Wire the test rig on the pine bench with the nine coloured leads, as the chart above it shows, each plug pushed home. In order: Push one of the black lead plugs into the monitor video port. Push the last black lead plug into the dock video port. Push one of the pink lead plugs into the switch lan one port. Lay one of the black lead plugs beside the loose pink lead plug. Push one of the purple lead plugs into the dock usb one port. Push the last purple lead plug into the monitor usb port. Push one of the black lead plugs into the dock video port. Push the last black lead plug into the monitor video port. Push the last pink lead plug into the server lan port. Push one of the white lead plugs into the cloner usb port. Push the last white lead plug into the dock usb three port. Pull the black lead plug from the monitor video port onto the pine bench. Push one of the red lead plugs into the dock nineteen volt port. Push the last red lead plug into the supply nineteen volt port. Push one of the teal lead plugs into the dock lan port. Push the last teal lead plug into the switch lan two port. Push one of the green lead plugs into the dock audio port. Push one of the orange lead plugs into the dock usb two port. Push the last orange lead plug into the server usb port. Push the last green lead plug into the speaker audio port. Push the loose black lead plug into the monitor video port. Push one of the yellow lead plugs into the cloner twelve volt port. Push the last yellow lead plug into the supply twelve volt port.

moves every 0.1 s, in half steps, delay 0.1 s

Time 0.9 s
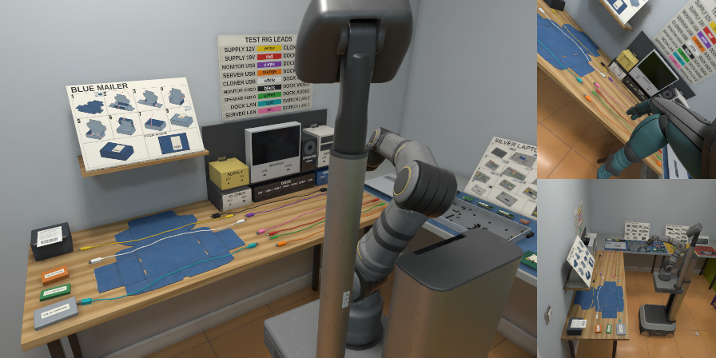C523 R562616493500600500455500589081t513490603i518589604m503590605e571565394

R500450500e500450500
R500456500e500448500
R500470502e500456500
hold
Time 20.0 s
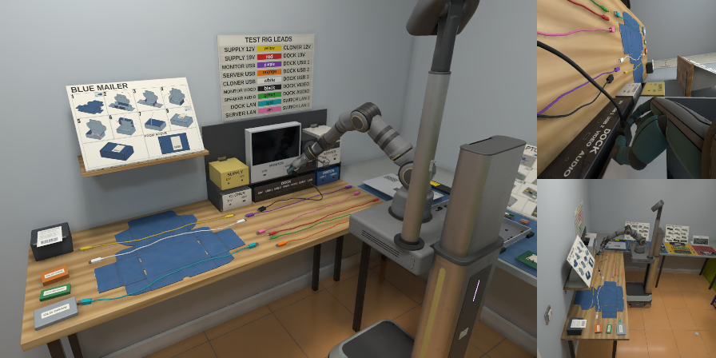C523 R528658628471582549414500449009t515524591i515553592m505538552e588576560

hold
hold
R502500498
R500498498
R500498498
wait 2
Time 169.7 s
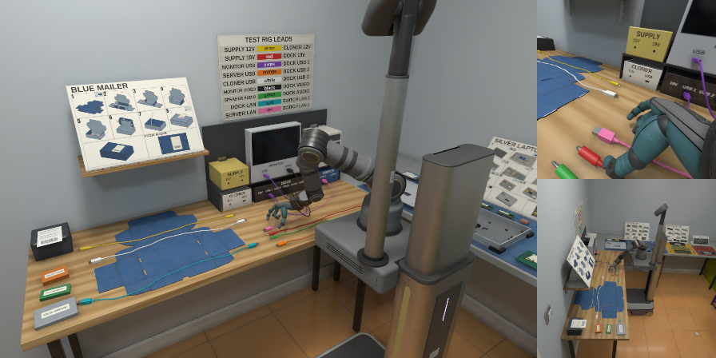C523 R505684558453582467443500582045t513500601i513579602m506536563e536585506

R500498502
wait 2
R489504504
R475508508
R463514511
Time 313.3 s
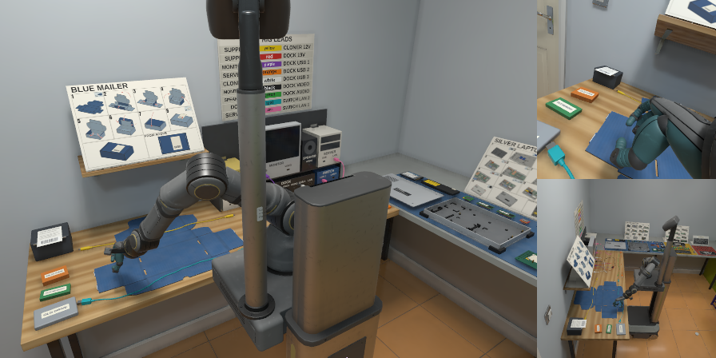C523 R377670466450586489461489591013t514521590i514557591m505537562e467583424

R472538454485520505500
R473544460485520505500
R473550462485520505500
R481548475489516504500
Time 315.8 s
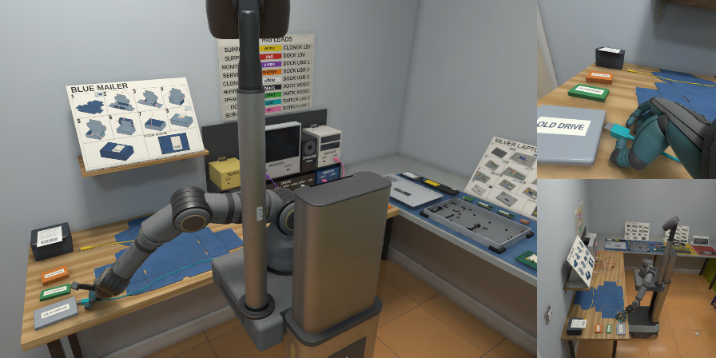C523 R364691453443581488480500598013t514521590i514557591m505537562e454600431

R500504502
hold
Rt500499501
hold
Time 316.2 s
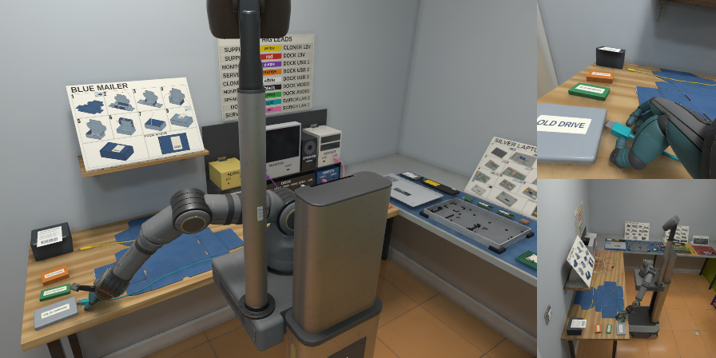C523 R364691453443581488480500598013t514521590i515557591m505537562e454600431

Ri499501501
hold
R500506502t500502501i500498501
Rt500504501i500496501
hold
Rt500504500i501496500
Ri500495501
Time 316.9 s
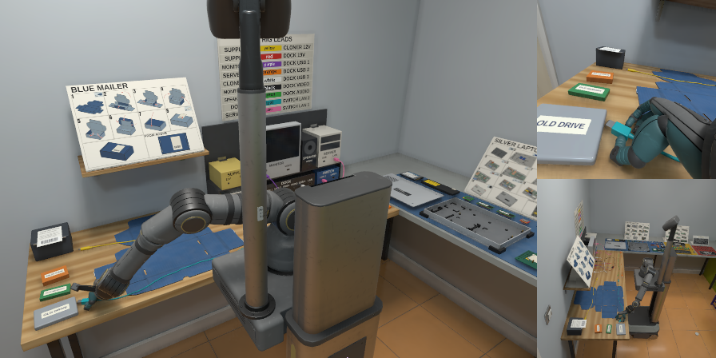C523 R364691453443581488480500598009t515524591i515554591m505537562e454600432

Rt499503500
Rt498498500i500496501
Rt499499500i500499500
Rt500507496i502493496m500500499
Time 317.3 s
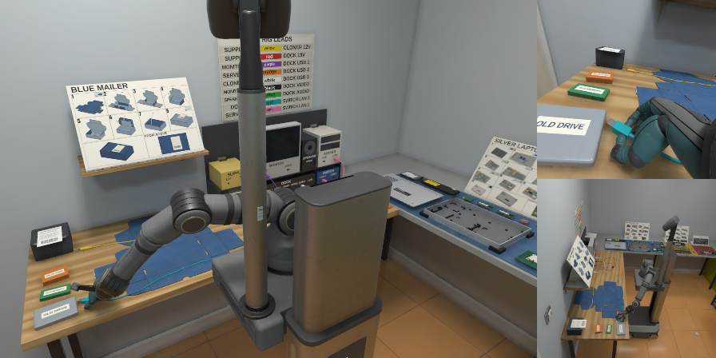C523 R363691454443581489480500598007t515524591i515550592m505537562e454600432

R502506498t501516492i503486491m500500497
R502502500t502521489i504482488
R500488502m500500497
R501470504t502521489i504481488m500500497
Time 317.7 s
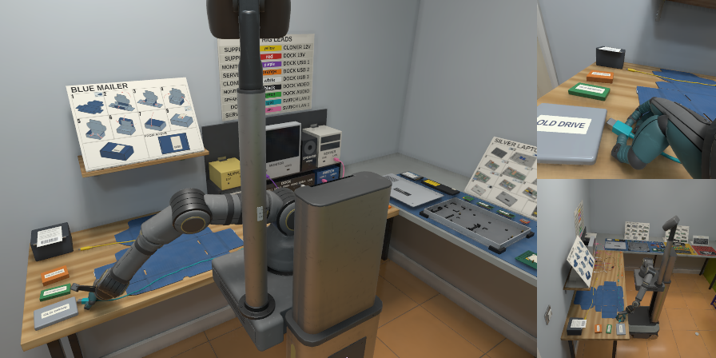C523 R364691453443582488480500598004t515526590i515550591m505537559e454600432

R500444514i504481487e511458504
R503426528t502517491i504484490m500500497e515442514
R502408546t501512493i503487492e516432523
R501396561t501509495i502491494m500500498e520422541
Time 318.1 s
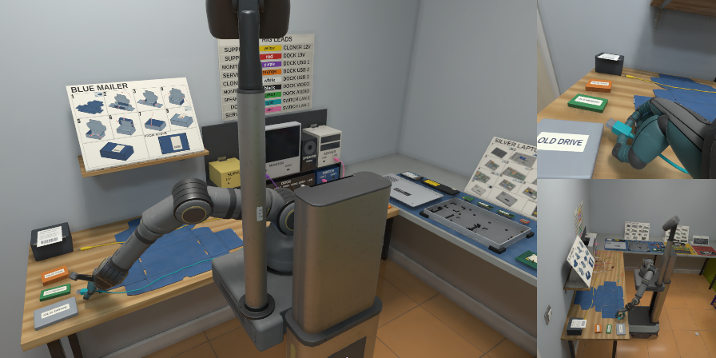C523 R364680457443581488480500598004t515527591i515550592m506537556e457591434

R498388571m500500498e521422551
R499386573m500500498e526424556
R501386573e529430560
R501386573e531436561
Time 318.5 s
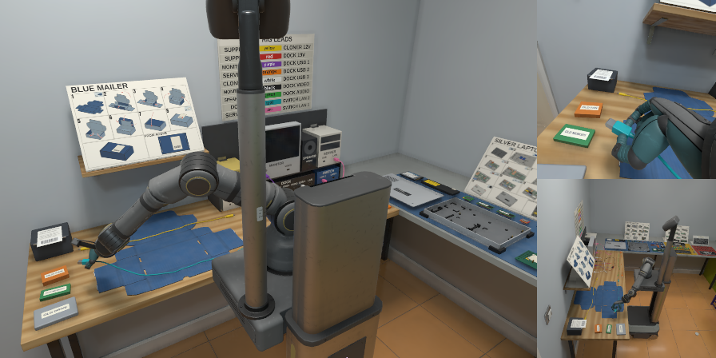C523 R363660469443581488480500598004t515526590i516550592m506537554e461578443

R501386573e533444561
R499388575e533452559
R500394569e532460553
R501406561e526470546
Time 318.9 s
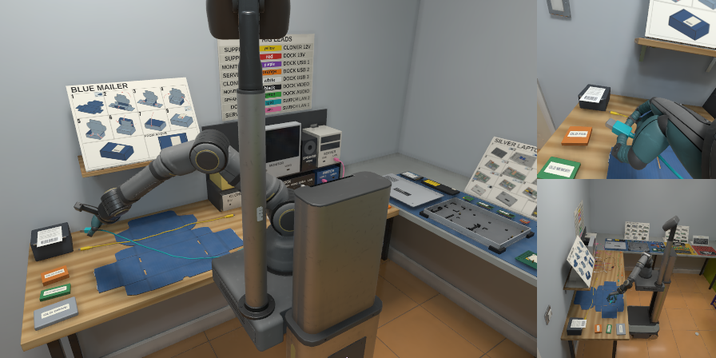C523 R363640482443581488480500598004t515526590i516550592m506537553e467568453

R500428547e520480533
R502452532
R501474518
hold
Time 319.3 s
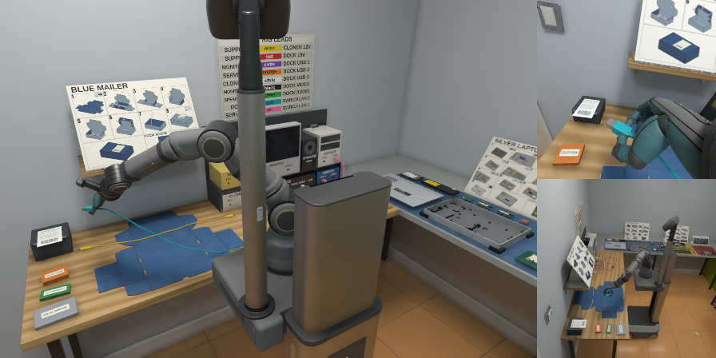C523 R363630488443581488480500598004t515526590i516550592m506537553e470565458

hold
hold
hold
hold
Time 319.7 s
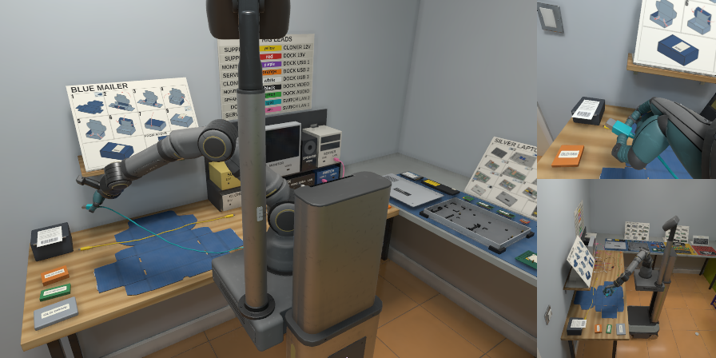C523 R363630488443581488480500598004t515526590i516550592m506537553e470565458

hold
R502500502
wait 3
B500498500
B500492500
B500482500
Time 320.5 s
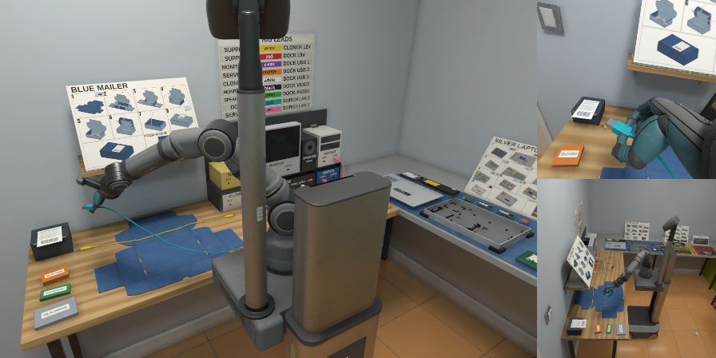C523 R363630489443582488480500598004t515526590i516550592m506537553e471565459

R505498503 B500471500
B501460500
B501452500
B501444500
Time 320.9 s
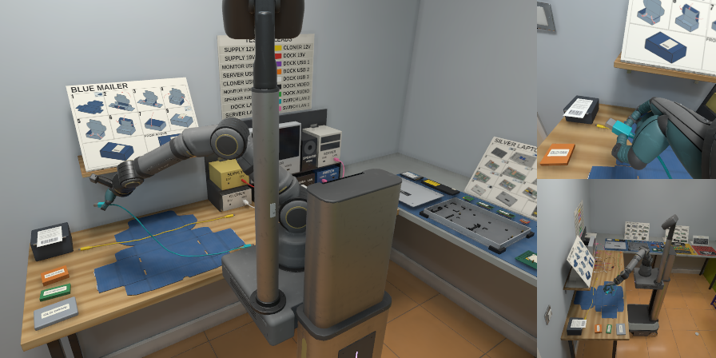C523 R374630495443582488480500598004t515526590i516550592m506537553e483565466

B500438500
B500432501
B501428501
B501425500
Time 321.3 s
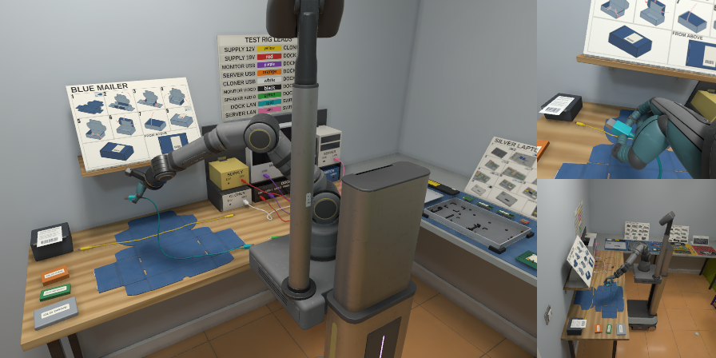C523 R396630507443581488480500598004t515526590i516550592m506537553e506565479

B501425500
Rt502509496m500501499 B501425500
B501427500
B500431500
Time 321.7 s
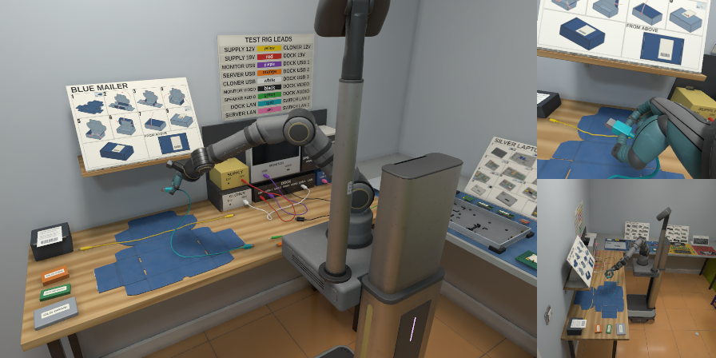C523 R422630523443581488480500598005t516526590i516550591m506538553e532565494

B500436500
B501442500
B501449500
B501458501
